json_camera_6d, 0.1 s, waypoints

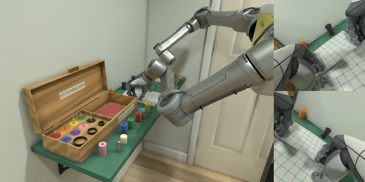R 65 -13 1264, -5 95 32, -95 -15 28, 29, tips 15 29 134, 24 72 136, 6 77 136, -11 72 131. L 7 40 1140, 0 89 45, 89 20 -40, 18, tips 17 -38 131, 24 -69 134, 7 -76 135, -12 -72 131. Base. Camera 498, 3 -92 -39
{"right": {"position": [0.065, -0.013, 1.264], "rotation": [-0.315, 0.290, -0.904, -0.948, -0.151, 0.282], "gripper": 0.029, "thumb": [0.015, 0.029, 0.134], "index": [0.024, 0.072, 0.136], "middle": [0.006, 0.077, 0.136], "ring": [-0.011, 0.072, 0.131]}, "left": {"position": [0.007, 0.040, 1.140], "rotation": [0.448, -0.408, 0.796, 0.894, 0.199, -0.401], "gripper": 0.018, "thumb": [0.017, -0.038, 0.131], "index": [0.024, -0.069, 0.134], "middle": [0.007, -0.076, 0.135], "ring": [-0.012, -0.072, 0.131]}, "base": [0.000, 0.000, 0.000]}

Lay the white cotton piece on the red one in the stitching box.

{"right": {"position": [0.067, -0.010, 1.265], "rotation": [-0.316, 0.289, -0.903, -0.947, -0.146, 0.285], "gripper": 0.025, "thumb": [0.015, 0.031, 0.134], "index": [0.024, 0.070, 0.136], "middle": [0.006, 0.076, 0.135], "ring": [-0.011, 0.072, 0.131]}, "left": {"position": [0.008, 0.041, 1.139], "rotation": [0.448, -0.413, 0.793, 0.894, 0.202, -0.400], "gripper": 0.012, "thumb": [0.016, -0.042, 0.130], "index": [0.024, -0.066, 0.134], "middle": [0.006, -0.071, 0.135], "ring": [-0.012, -0.070, 0.131]}, "base": [0.000, 0.000, -0.001]}
